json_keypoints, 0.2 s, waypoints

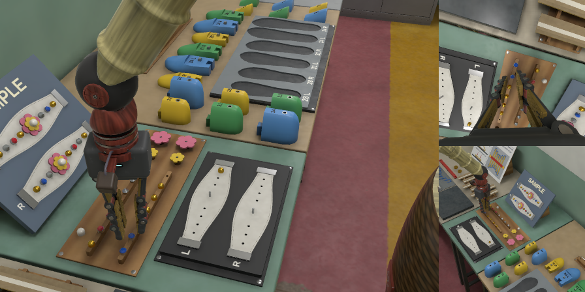R 640 24 56, 1 0 -100, 97 26 1, 21. Camera 362 523 651, 19 -77 -62, -97 -23 0
{"arm": {"points": [638.5, 24.3, 176.0, 619.5, 18.5, 55.9, 659.5, 29.3, 56.2]}}

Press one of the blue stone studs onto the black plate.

{"arm": {"points": [639.7, 24.4, 157.4, 620.6, 18.7, 37.3, 660.6, 29.4, 37.5]}}
